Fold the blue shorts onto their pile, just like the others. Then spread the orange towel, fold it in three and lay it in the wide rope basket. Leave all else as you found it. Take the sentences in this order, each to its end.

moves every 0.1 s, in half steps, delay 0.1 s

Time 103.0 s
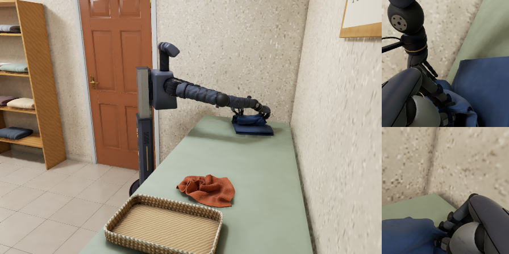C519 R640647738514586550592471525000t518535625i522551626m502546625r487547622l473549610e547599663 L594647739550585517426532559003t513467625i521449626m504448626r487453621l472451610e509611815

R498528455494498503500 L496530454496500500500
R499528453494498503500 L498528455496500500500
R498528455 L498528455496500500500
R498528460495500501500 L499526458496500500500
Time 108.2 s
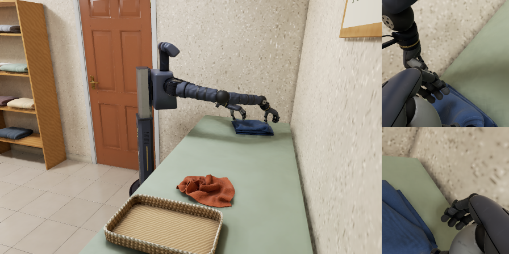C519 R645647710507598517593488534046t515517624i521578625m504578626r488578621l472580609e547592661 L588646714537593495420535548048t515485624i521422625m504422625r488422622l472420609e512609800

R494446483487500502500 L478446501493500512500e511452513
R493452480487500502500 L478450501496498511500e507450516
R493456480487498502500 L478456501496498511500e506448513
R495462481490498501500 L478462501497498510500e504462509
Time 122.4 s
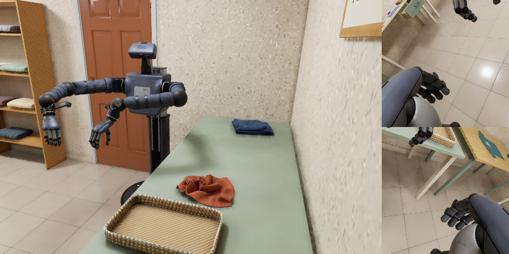C519 R322634557500600500553500415046t515516624i521578625m504578626r488578621l472580609e299584655 L382634550500600500576500565047t515484624i521422625m504422625r488422622l472420609e479580585

B566500500
B568500500
B569500500
B571500500
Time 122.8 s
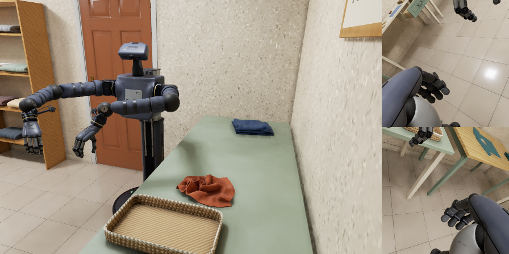C519 R313634531500600500553500415046t515516624i521578625m504578626r488578621l472580609e289584629 L373634524500600500576500565047t515484624i521422625m504422625r488422622l472420609e470580559

B572500500
B572500500
B571500501
B570500501
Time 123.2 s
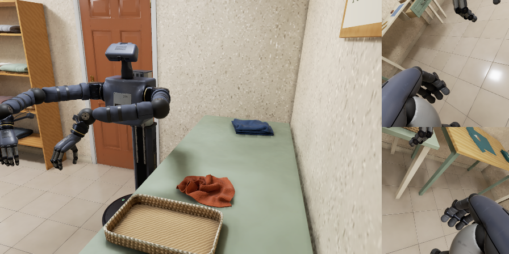C519 R303634502500600500553500415046t515516624i521578625m504578626r488578621l472580609e279584600 L363634495500600500576500565047t515484624i521422625m504422625r488422622l472420609e460580530

B568500500
B566500500
B563500500
B559500500
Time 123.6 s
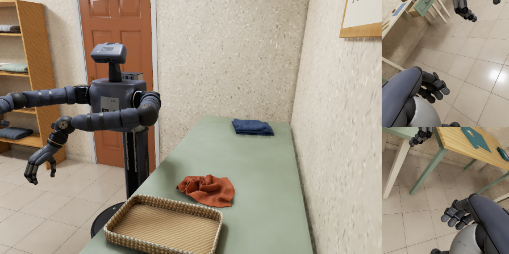C519 R293634475500600500553500415046t515516624i521578625m504578626r488578621l472580609e269584572 L353634467500600500576500565047t515484624i521422625m504422625r488422622l472420609e450580502

B555500500
B551500500
B546500500
B541500500
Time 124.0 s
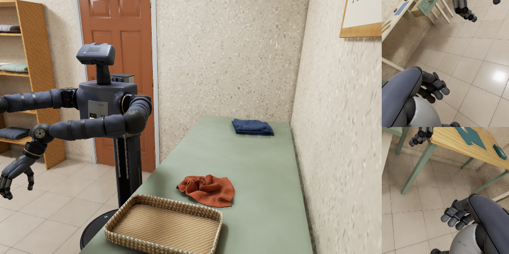C519 R285634452500600500553500415046t515516624i521578625m504578626r488578621l472580609e261584549 L345634445500600500576500565047t515484624i521422625m504422625r488422622l472420609e442580480

B535500500
B529500500
B523500500
B517500500
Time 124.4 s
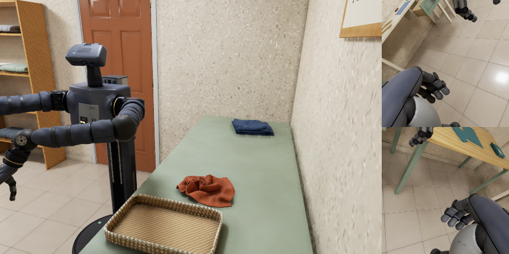C519 R280634437500600500553500415046t515516624i521578625m504578626r488578621l472580609e256584535 L340634430500600500576500565047t515484624i521422625m504422625r488422622l472420609e437580465

B510500500
hold
B501500504
B500500510
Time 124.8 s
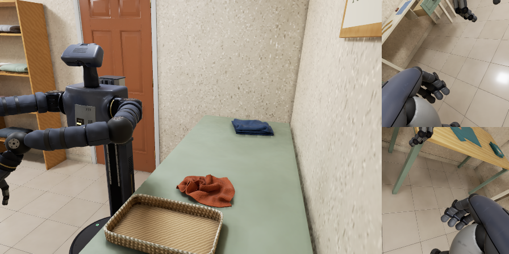C519 R278634432500600500553500415046t515516624i521578625m504578626r488578621l472580609e254584530 L338634425500600500576500565047t515484624i521422625m504422625r488422622l472420609e435580461

B501500517
B501500524
R502500497 B501500531
R503500499 L503500499 B501500537
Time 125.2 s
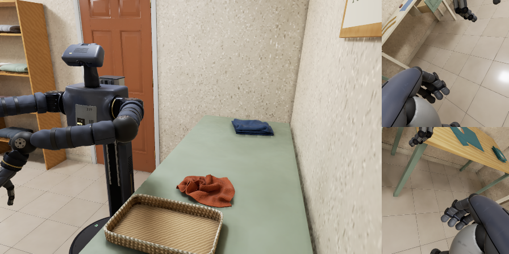C519 R285634428500600500557500418046t515516624i521578625m504578626r488578621l472580609e256584524 L345634424500600500573500568047t515484624i521422625m504422625r488422622l472420609e440580463

B501500542
B502500548
R503500499 L502500501 B502500554
L503500499 B502500559
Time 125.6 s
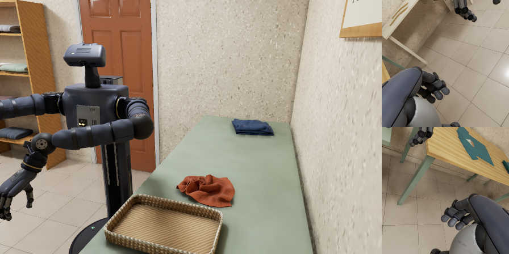C519 R304634417500600500567500425046t515516624i521578625m504578626r488578621l472580609e264584509 L364634420500600500564500577047t515484624i521422625m504422625r488422622l472420609e454580471

B502500564
R502498501 B502500568
B503500572
L502500501 B503500576
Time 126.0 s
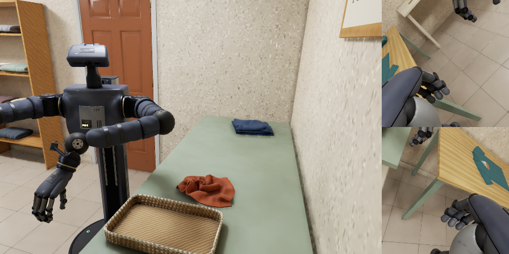C519 R335634405500600500579500439046t515516624i521578625m504578626r488578621l472580609e279584488 L394634419500600500549500587047t515484624i521422625m504422625r488422622l472420609e472580486

B503500579
L502500501 B503500581
R502498501 B503500583
R502498501 B503500585
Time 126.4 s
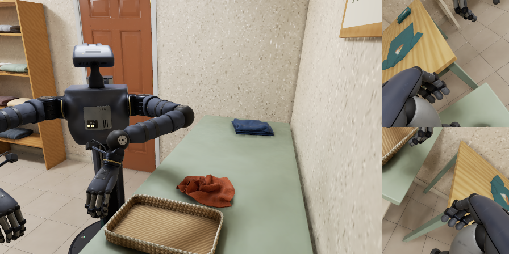C519 R376634398500600500591500459046t515516624i521578625m504578626r488578621l472580609e302584466 L430634426500600500527500596047t515484624i521422625m504422625r488422622l472420609e491580509

B503500587
B503501587
B503501587
B503501586
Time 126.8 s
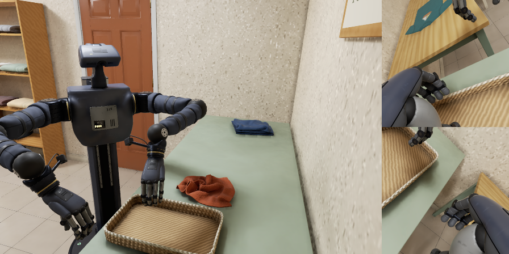C519 R422634402500600500599500484046t515516624i521578625m504578626r488578621l472580609e333584449 L466634442500600500502500600047t515484624i521422625m504422625r488422622l472420609e504580538

B503501585
B503501583
B503501581
B503501579
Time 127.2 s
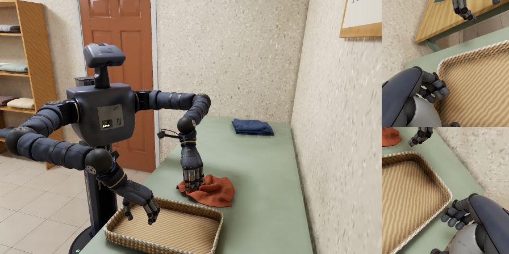C519 R464634417500600500600500509046t515516624i521578625m504578626r488578621l472580609e366584440 L497634467500600500477500597047t515484624i521422625m504422625r488422622l472420609e510580570

B502501575
B502501571
B502501567
B502501563
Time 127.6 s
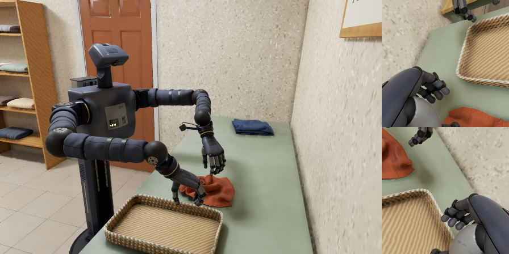C519 R498634439500600500595500531046t515516624i521578625m504578626r488578621l472580609e397584440 L519634496500600500456500590047t515484624i521422625m504422625r488422622l472420609e508580598

R498500499 B502501558
L498500499 B502501553
B501501547
R498500499 B501501541
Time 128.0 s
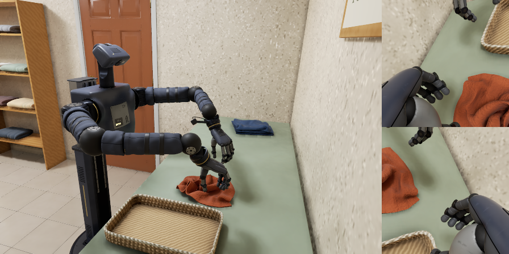C519 R520634462500600500588500547046t515516624i521578625m504578626r488578621l472580609e421584444 L531634521500600500440500580047t515484624i521422625m504422625r488422622l472420609e503580620

L498498499 B501501535
L499498497 B501501529
R499500497 B500501522
B500501516
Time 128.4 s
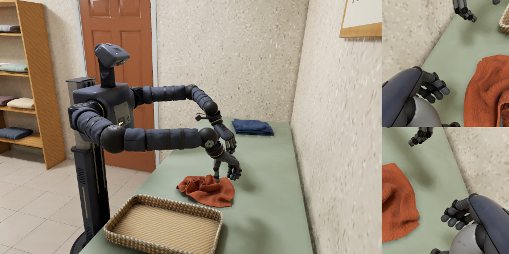C519 R532634477500600500582500557046t515516624i521578625m504578626r488578621l472580609e435584449 L536634537500600500432500573047t515484624i521422625m504422625r488422622l472420609e497580632

R496498495 L498500496 B500501509
hold
hold
R500500500 L500500500
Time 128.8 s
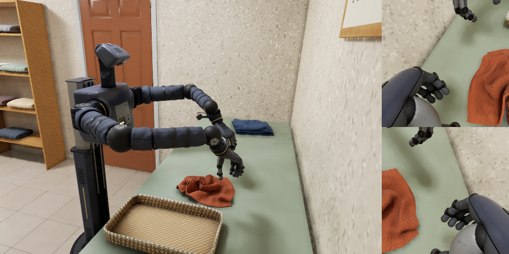C519 R534634481500600500581500559046t515516624i521578625m504578626r488578621l472580609e439584450 L537634541500600500430500571047t515484624i521422625m504422625r488422622l472420609e495580636

hold
hold
L498520499 B500500500
L499540497498500499500
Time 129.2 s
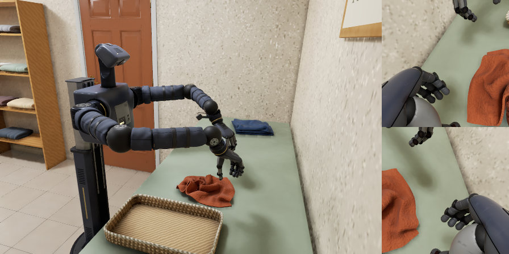C519 R534634481500600500581500559046t515516624i521578625m504578626r488578621l472580609e439584450 L537634541500600500430500571047t515484624i521422625m504422625r488422622l472420609e495580635

L500552496
L501550498497502498500
L499550497
L499550497499500497500
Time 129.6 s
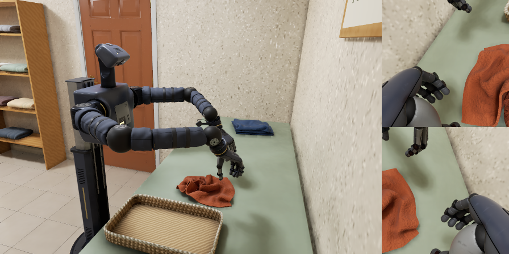C519 R534634481500600500581500559046t515516624i521578625m504578626r488578621l472580609e439584450 L537643540501600499430501572047t515484624i521422625m504422625r488422622l472420609e495586635

L499548497499500497500e501520491
L499550497e499518497
L499550497497500498500
L499550497
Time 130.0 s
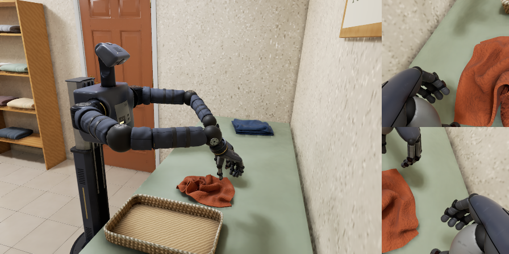C519 R534634481500600500581500559046t515516624i521578625m504578626r488578621l472580609e439584450 L537654540502600498431503572047t515484624i521422625m504422625r488422622l472420609e495590634

L502546497
L499548497498502499500
L498540499
L500532500
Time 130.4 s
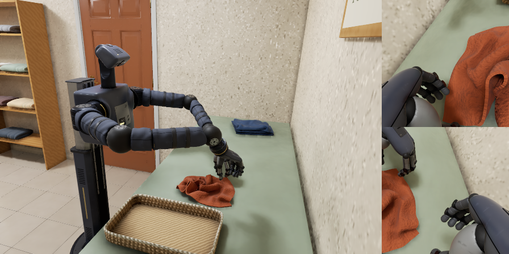C519 R534634481500600500581500559046t515516624i521578625m504578626r488578621l472580609e439585450 L537665539503600496431505572047t515484624i521422625m504422625r488422622l472420609e495597633

L500526500
L500520500
L500514500
L500510500
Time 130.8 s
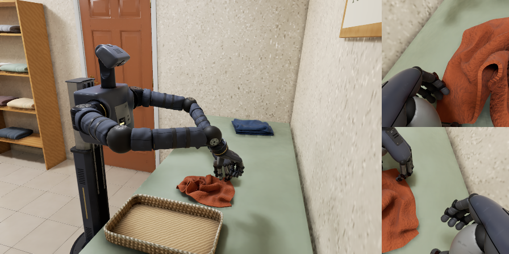C519 R534634481500600500581500559046t515516624i521578625m504578626r488578621l472580609e439585450 L537670539503600496431505572047t515484624i521422625m504422625r488422622l472420609e495601632

L499506502
hold
hold
hold
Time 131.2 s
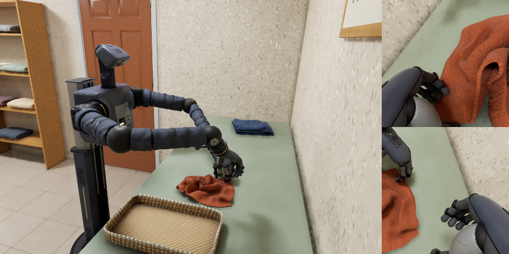C519 R534634481500600500581500559046t515516624i521578625m504578626r488578621l472580609e439585450 L537672539503600496431505572047t515484624i521422625m504422625r488422622l472420609e494601632

L500502500
L500504500
hold
Lm500500501
Li500501501
hold
Lt500496500i500504500m500504500r500505500l500504500
L501504498t500495500i500506500m500505500l500505500
Li500506500m500506500r500505500l500505500
L501504498t500496500i500506500m500505500r500506500l500505500
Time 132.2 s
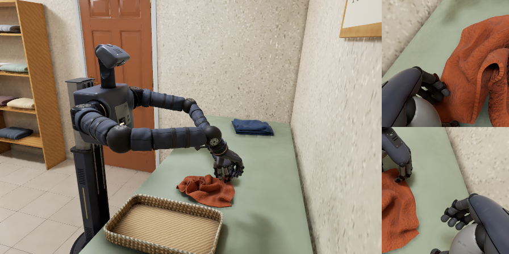C519 R534634481500600500581500559046t515516624i521578625m504578626r488578621l472580609e439585450 L537672539503600496431505572040t515481624i521426626m504426625r488426622l472424609e494602632

L501504498t500496500i500507500m500505500r500506500l500505500
L501504498t500496500i500507500m500505500r500506500l501505500
L501504498t500496500i500507500m500505500r500506500l501505500
Lt500496500i500507499m500505500r500506500l500505500
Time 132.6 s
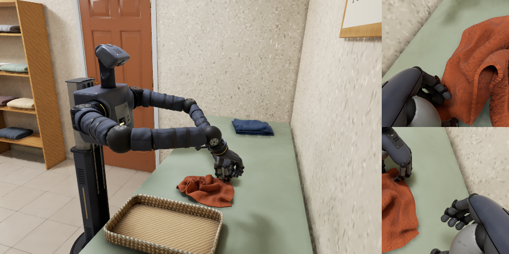C519 R534634481500600500581500559046t515516624i521578625m504578626r488578621l472580609e439585450 L538672538503600496431506572030t515477624i521432626m504431625r488433622l472430609e495602631

L501504498t500495500i500508499m500505500r500506500l500505500
Lt500495500i500507500m500505500r500506500l500505500
L501504498t500495500i500505500m500505500r500506500l500505500
Lt500495500i500506500m500505500r500506500l500505500
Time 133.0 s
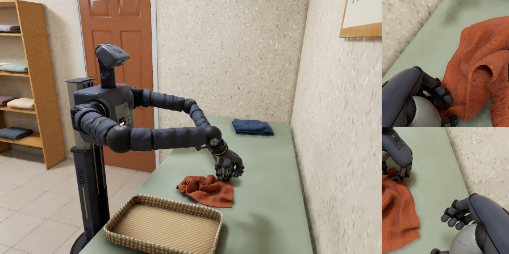C519 R534634481500600500581500559046t515516624i521578625m504578626r488578621l472580609e439585450 L538672538503600496431506572018t515472625i521440626m504437625r488440622l472436609e495602631

L501504498t500495500i500507499m500505500r500506499l500505500
L501504498t500495500i500507499m500505500r500506499l500505500
L501504498t500494499i500507499m500504500r500506500l500505500
L501504498t500494500i500506500m500504501r500505500l500505500
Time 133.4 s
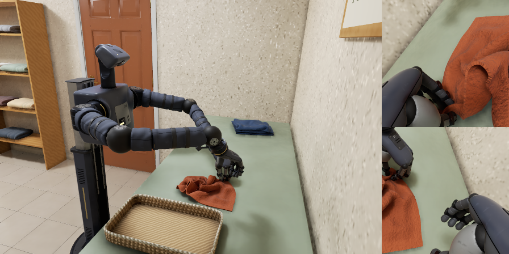C519 R534634481500600500581500559046t515516624i521578625m504578626r488578621l472580609e439585450 L539672537503600496431505572007t515467625i521446626m504444625r488447621l472442609e495602630

L501504498t500494499i500506499m500504500r500505500l500506500
Lt500493499m500505500l500506500
L500506500t500497499i500505499m500506500
hold
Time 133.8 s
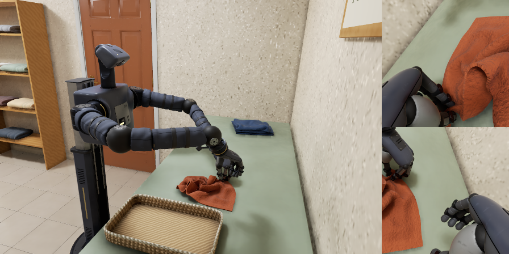C519 R534634481500600500581500559046t515516624i521578625m504578626r488578621l472580609e439585450 L539672537503600496431505572003t515466625i521449626m504447626r487453622l472449609e495602629

Lt500490498m500502499
Lt502476492i498510496m500504497
Lt503466486i498515493m501507495
Lt504463483i498518491m501509495
hold
